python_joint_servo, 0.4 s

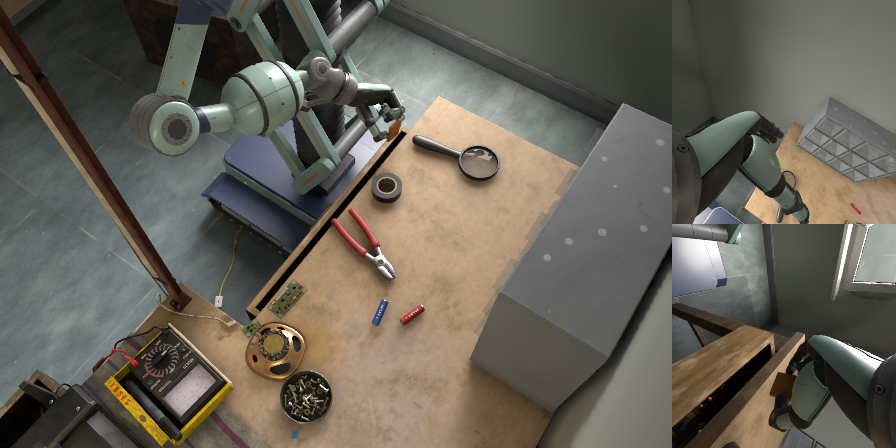R joints 19 62 -79 135 -20 -45 -14, 357 -161 32, 82 -16 -55, 0 96 -28, 20, tips 17 23 107, 17 71 108, 7 44 67, -10 42 59. L joints 93 30 -67 141 63 -104 164, 412 3 411, 29 -71 -64, -75 -58 31, 96, tips 15 12 123, 21 -106 124, 4 -106 125, -13 -107 122. Torso joints 463. Camera 781 -870 1127, -32 37 -87, 81 59 -4
right.servo_j([0.338, 1.075, -1.375, 2.353, -0.357, -0.790, -0.236])
right.gripper.move(0.020)
right.move_thumb(0.017, 0.023, 0.107)
right.move_index(0.017, 0.071, 0.108)
right.move_middle(0.007, 0.044, 0.067)
right.move_ring(-0.010, 0.042, 0.059)
left.servo_j([1.624, 0.523, -1.173, 2.469, 1.105, -1.808, 2.859])
left.gripper.move(0.096)
left.move_thumb(0.015, 0.012, 0.123)
left.move_index(0.021, -0.106, 0.124)
left.move_middle(0.004, -0.106, 0.125)
left.move_ring(-0.013, -0.107, 0.122)
torso.move(0.463)

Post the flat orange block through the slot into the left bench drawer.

right.servo_j([0.282, 1.047, -1.355, 2.231, -0.441, -0.699, -0.179])
right.gripper.move(0.005)
right.move_thumb(0.018, 0.026, 0.106)
right.move_index(0.017, 0.068, 0.107)
left.servo_j([1.623, 0.525, -1.172, 2.470, 1.105, -1.808, 2.858])
